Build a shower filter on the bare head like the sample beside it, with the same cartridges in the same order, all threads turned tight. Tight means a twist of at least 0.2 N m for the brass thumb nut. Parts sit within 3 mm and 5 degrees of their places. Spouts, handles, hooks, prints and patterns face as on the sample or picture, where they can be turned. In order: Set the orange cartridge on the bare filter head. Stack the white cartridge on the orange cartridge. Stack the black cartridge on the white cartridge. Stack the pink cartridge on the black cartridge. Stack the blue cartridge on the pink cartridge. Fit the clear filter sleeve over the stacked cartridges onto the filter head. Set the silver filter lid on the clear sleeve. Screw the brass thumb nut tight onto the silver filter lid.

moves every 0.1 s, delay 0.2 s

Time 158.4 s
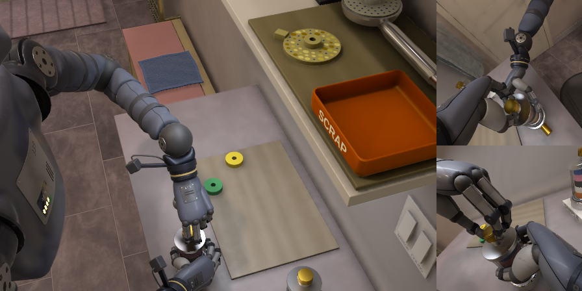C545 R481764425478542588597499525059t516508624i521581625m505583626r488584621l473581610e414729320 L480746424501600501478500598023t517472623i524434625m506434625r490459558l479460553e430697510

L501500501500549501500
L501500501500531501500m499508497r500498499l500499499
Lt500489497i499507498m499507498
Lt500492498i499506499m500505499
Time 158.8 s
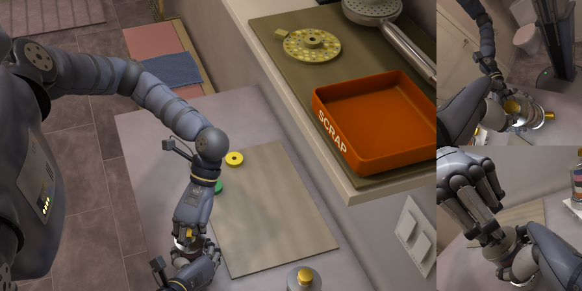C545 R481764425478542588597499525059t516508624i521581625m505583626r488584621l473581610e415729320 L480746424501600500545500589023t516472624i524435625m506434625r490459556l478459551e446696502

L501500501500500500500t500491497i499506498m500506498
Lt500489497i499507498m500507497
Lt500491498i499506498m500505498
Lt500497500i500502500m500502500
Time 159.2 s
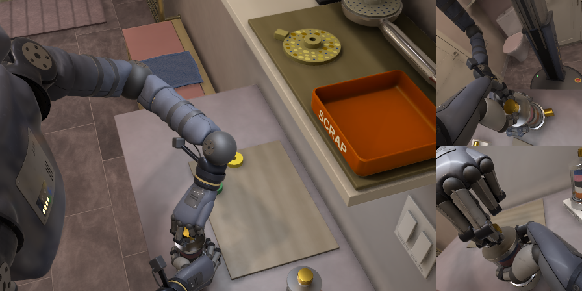C545 R481764425478542588597499525059t516508624i521581625m505583626r488584621l473581610e415729320 L480746424500600500561500579023t515473624i523435625m506434625r490457556l478458551e448696501

L501499501500495500500t500501500i500499500m500499500
L502500501500476500500t500502500i500498500m500498500
L501500501500457500500t500503500i500497500m500497500
L501500501500448500500t500503500i500497500m500497500
L501500500500446500500
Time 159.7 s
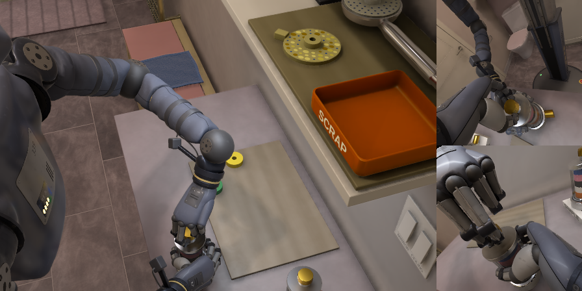C545 R481764425478542588597499525059t516508624i521581625m505583626r488584621l473581610e415729320 L481746424500600500548500588027t515474624i524433625m506432625r490457556l478458551e445696503

L501500500500447500500i499499500
L501500499500451500500i499499500e466513501
L501500499499467499500i500499500r500501502l500501501
Rt498536493m500488498r501494499
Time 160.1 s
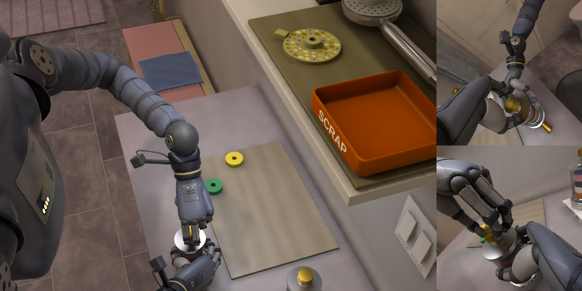C545 R481764425478542588597499525059t516508624i521581625m505583626r488584621l473581610e415729319 L481746424500600501470499595032t515477624i524430626m506429625r490457556l478458551e429696511

L501500500500498500500r500501504l501501503
Lr500501503l501501503
Lt500498500i500503500m500503500r500502508l501502508
L501501500t500490500i500511500m500511500
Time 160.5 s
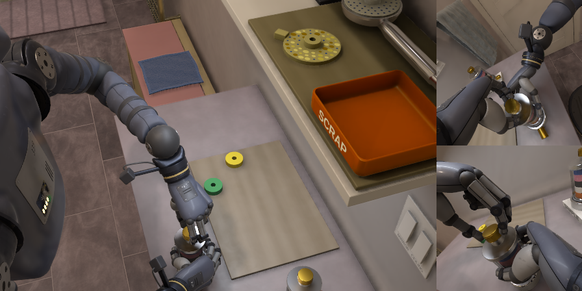C545 R481764425478542588597499525059t516508624i521581625m505583625r488584621l473581610e415729319 L481745424500600500443501582033t515477624i524429626m506429625r490458558l478459552e422700510

L501502500t500494499i500504499m500503499l500500504
Lt501484495i499508497m500506496r500499499l500499499
Lt503471489i498514495m500511494r500500497l501500497
L500502500t504467486i498517494m499514494r500500497l501500497
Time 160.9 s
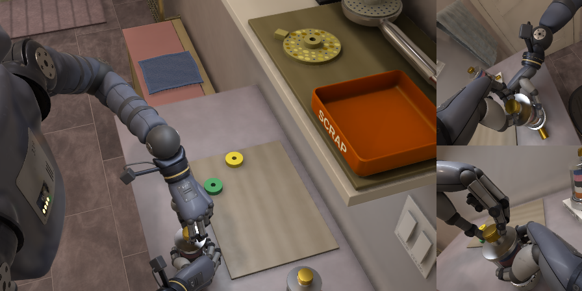C545 R481764425478542588597499525059t516508624i521581625m505583625r488584621l473581610e415729319 L481745424501600500444501583025t515473624i524433626m506434626r490460566l479461560e423700510

L500501500500502501500t504467486i497519494m499515494r500500497l501499497
L500501500500515501500i497520494m500516494r500500497l501500498
L500502500501531500500r500500497l500500498
L500502500501540500500r500500497l500500498
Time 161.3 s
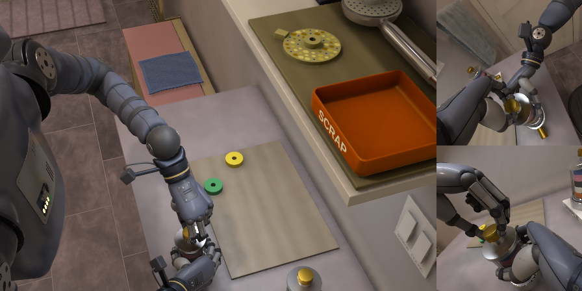C545 R481764425478542588597499525059t516508624i521581625m505583625r488584621l473581610e415729319 L481746424500600500445500583021t515470623i524432625m505435624r490460562l479460556e423700510

L500502500500542501500
L500502501500543501500r500499498l500499498
L499502501500542501500
L499501501500528501500
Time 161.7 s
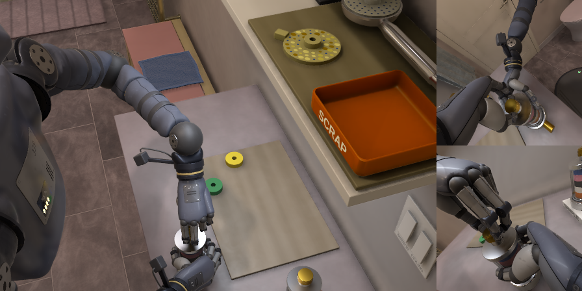C545 R481764425478542588597499525059t516508624i521581625m505583625r488584621l473581610e415729320 L481746424501600500495500600021t514470623i524433625m507435624r490460559l479460553e434695510

L499501501501511501500t507467485r499499499l500499499
hold
hold
L499502501500519500500t508467485r500499499
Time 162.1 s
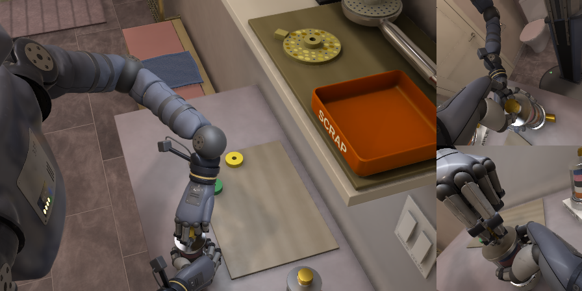C545 R481764425478542588597499525059t516508624i521581625m505583625r488584621l473581610e415729320 L481746424500600500536500593021t513470623i524434625m507435624r490459557l478459552e443695505

L499502501500536500500
L499501501501526501500
L499501501501509501500
L499501502501502500500
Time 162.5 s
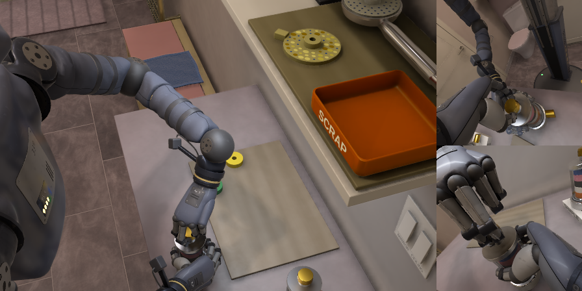C545 R481764425478542588597499525059t516508624i521581625m505583625r488584621l473581610e415729320 L481746424500600499560501580021t513470623i524433625m507435624r490458556l478459551e448695501

hold
Lt506474490i498514495m499512495
L499501502501499500500t502491498i499505499m500504499
Lt500501500i500499500m500499500
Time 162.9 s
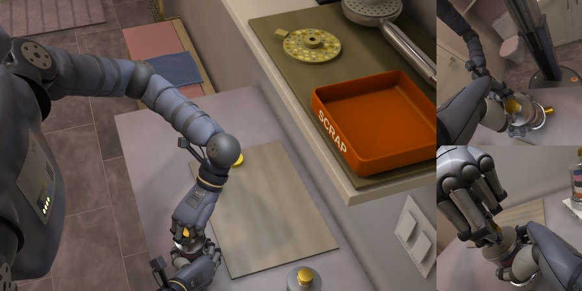C545 R481764425478542588597499525059t516508624i521581625m505583625r488584621l473581610e415729320 L481746423500600499566501575021t514470623i524433625m507435625r490458556l478459551e450695500

Lt501502500i500498500m500498500
Lt501503500i500497500m500497500
L500500501t501503500i500496500m500496500
L500500501500496500500t501506500i500496500m500494500r500501502l500501502
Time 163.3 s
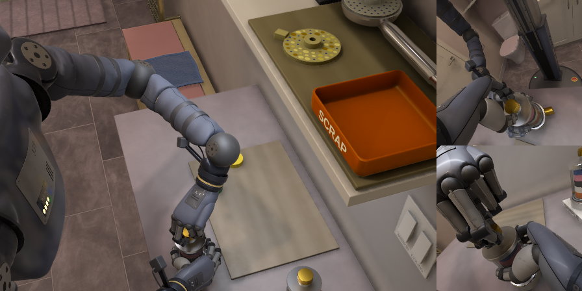C545 R481764425478542588597499525059t516508624i521581625m505583625r488584621l473581610e415729320 L481746424500600499566500575026t513473624i524432625m506433625r490458556l478459551e450695500

L500500501500477500500t501504500i500498500m500495500r500502506l501502506
L500500500501456500500m500499501r500500505
L500500501500447500500t501501501r500500503l500500502
L501500500499446500500m500501500r500500502l500500502
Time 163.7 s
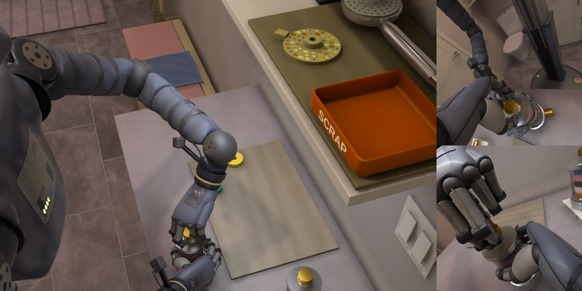C545 R481764425478542588597499525059t516508624i521581625m505583625r488584621l473581610e415729320 L481746424500600500560500580034t514477624i524428625m506428625r490458558l478459553e447695502

L501500499500447500500r500500502e458511509
L501499499500450499500r500500502
L501499500499467499500r500500502l500500502
L501499500499487499500
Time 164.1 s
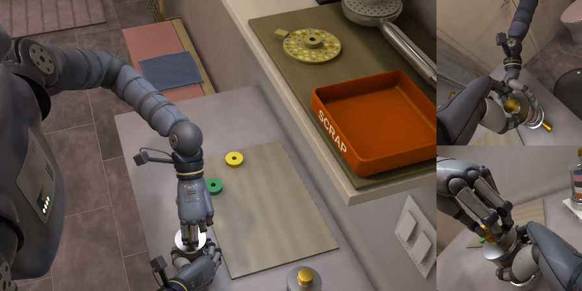C545 R481764425478542588597499525059t516509624i521581625m505583625r488585621l473581610e415729319 L480746424499600501477499597036t515479625i524427625m506428625r490459563l478461558e430697510

hold
Lr500501501l501500500
hold
hold
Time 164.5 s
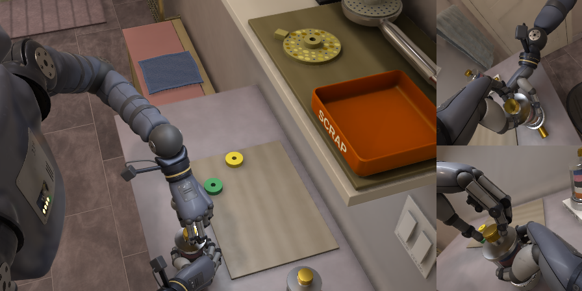C545 R481764425478542588597499525059t516509624i521581625m505584625r488585621l473581610e415729319 L481746424500600499449501586036t515479625i524427625m506428625r490459565l478461560e423699510

hold
L500501500
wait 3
L500500501501501500500t500492500i499508500m500507500
L500501501t500487500i499512500m500512500
Lt500491500i500509500m500508500
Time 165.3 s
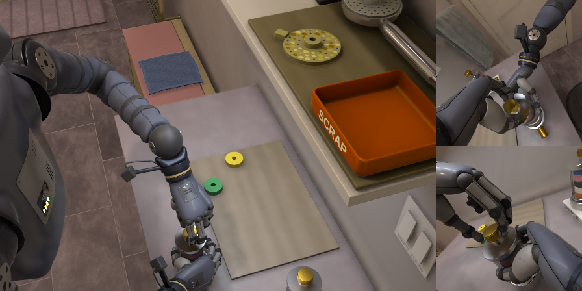C545 R481764425478542588597499525059t516509624i521581625m505584625r488585621l473581610e415729319 L480746424500600500449500586036t515479625i524428625m506428625r490460566l479461559e423700510

Lt501495498i499502498m500502498r500500499l500500499
Lt502481492i498508496m499508495r500500497l500500498
L500502501500504501500t504468485i497515494m499514492l500500497
L500501501500520501500t503469486i498517494m499516493r500500497e512495501
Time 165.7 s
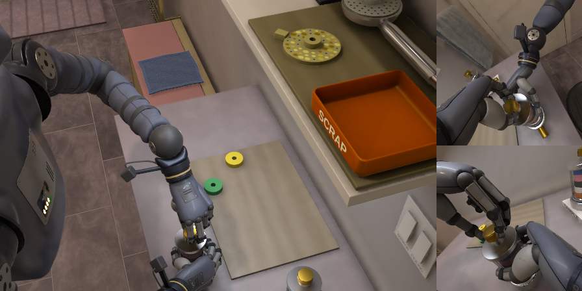C545 R481764425478542588597499525059t516509624i521581625m505584625r488585621l473581610e415729320 L481746424501600500450500587024t515472625i524433626m507432626r490460566l479461559e423700510

L500501501500537500500t503468486i498519494m500518493r500500497l501499498
L501501500500545500500t502469486r500500497l501499498
L500501500500547501500r500500497l501499498
L500501500500548501500m499518493r500500497l500500498
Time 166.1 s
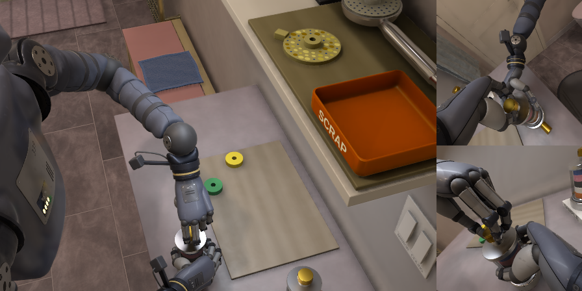C545 R481764425478542588597499525059t516509624i521581625m505584625r488585621l473581610e415729319 L480746424500600500477500597021t516469623i524433625m506432624r490460562l479460556e429697510

L499501500500545500500
L499500500500528500500t505468485r500499498l500500498
hold
hold
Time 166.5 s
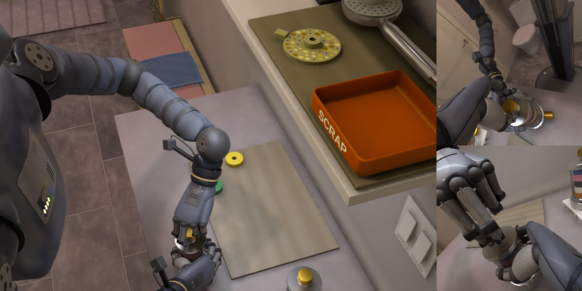C545 R481764425478542588597499525059t516508624i521581625m505584625r488585621l473581610e415729320 L481746424500600500550500587021t514470624i524435625m507433624r490460558l479460553e444697504

Lt505467485i497516495r499499499l500499499
Lt504474490i498512496m499513495r500499499
Lt501491498i500504499m500505499
L499500500500499500500t500501500i501500500m500499500r500501501l500501501
Lt500502500i500498500m500498500r500501501
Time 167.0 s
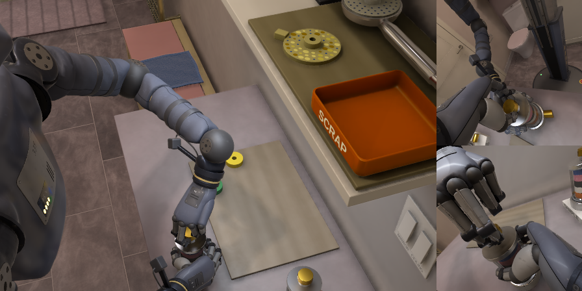C545 R481764425478542588597499525059t516509624i521581625m505584625r488585621l473581610e415729319 L481746424500600500553500585022t514471624i524435625m506433625r490458557l478459551e446697502

Lt500502500i500497500m500497500
L500500500t501503500i500495500m500496500
L501499500500495500500t501506500m500496500r500500502l500500502
L501499500500476500500t501505500i500497500m500499500r500500506l500500503
L501500500500457500500l501501503
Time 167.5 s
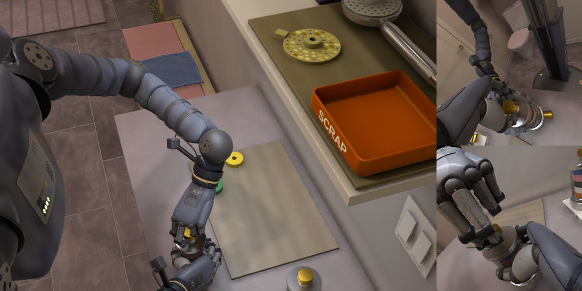C545 R481764425478542588597499525059t516509624i521581625m505584625r488585621l473581610e415729319 L480746424500600500553500585029t514474624i524431625m506429625r490459557l478460552e446697502

L500501501500449500500r500500503l500500502
L500500501500448499500r500500502l500500502
L500499500500448499500i500499500r500500502l500500502e463508507
L501499499499449499500
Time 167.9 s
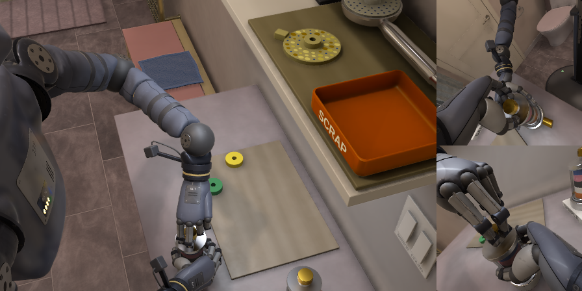C545 R481764425478542588597499525058t516509624i521581625m505584625r488585621l473581610e415729319 L480746424499600501501499600036t514479624i524428625m506428625r490460563l478460556e435696509

L501500499500449499500r500500502l500500502
L501500499500447499500
L501500500500445499500l501501502
L501500500501445500500l501501501
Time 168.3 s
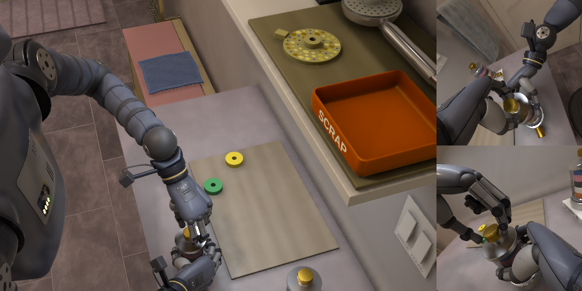C545 R481764425478542588597499525058t516509624i521581625m505584625r488585621l473581610e415729319 L480746424499600500431499572036t515479624i524428625m506428625r490460565l478460558e420703508

L501500500501445500500
L501500500501445500500
L500500499501461500500
L500500499501484500500
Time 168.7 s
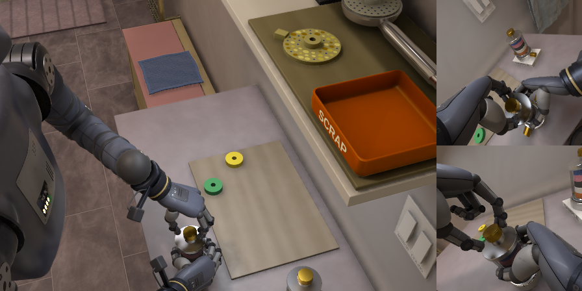C545 R481764425478542588597499525059t516509624i521581625m505584625r488585621l473581610e415729319 L480746424500600499400500497036t515479624i524428625m506428625r490460566l479461560e409721486

hold
hold
Lt500499500i500501500m500501500
L501501499501501500500t500496500i500504500m500504500
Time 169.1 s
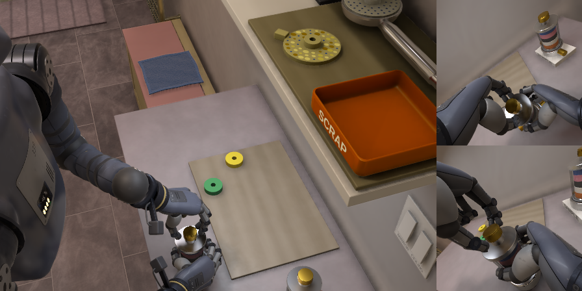C545 R481764425478542588597499525059t516509624i521581625m505584625r488585621l473581610e415729320 L480746424500600499407500463036t515479624i524428625m506428625r490460566l479461560e407727472

Lm500504500
L500500500500504500500t500496500i500504500m500504500
L500500501500523501500t500497500i500504500m500503500
L501501501500543501500t500497500i499499500
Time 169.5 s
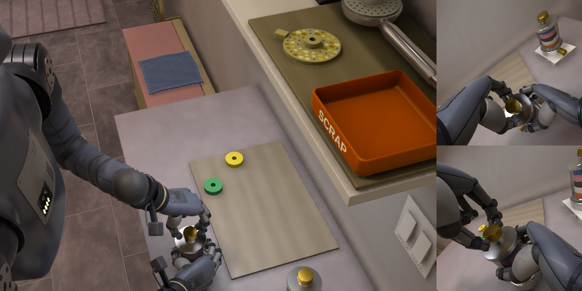C545 R481764425478542588597499525059t516509624i521581625m505584625r488585621l473581610e415729319 L480746424500600500407501464030t515476624i524430625m506431625r490460566l479461560e408727472

L500501500499553500500t501500500i499501500m500501500e512464567
L499500500499555500500t501494499i499504499m500503499r500500498l500500498
L500500500499555501500t501488497i499508498m500505498r500500497l500500497
L500500499499554501500t501486496i499509498m500507497l501500497
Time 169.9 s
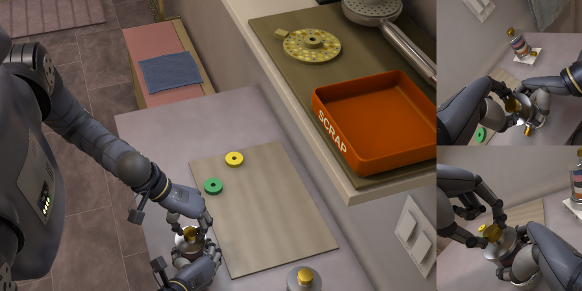C545 R481764425478542588597499525058t516509624i521581625m505584625r488585621l473581610e415729319 L481746424500600501402500518026t515473624i524430625m506434625r490460566l479461560e411718492

L499499499499552501500t501487496i499510498m500508497r500500497l501499497
L498500499498551501500r500500497
Rt498535493m500488497r499494500 L498500500498551501500t502488497l500500498
L497499500499552501500t503488497r499500497l500500498e534493493
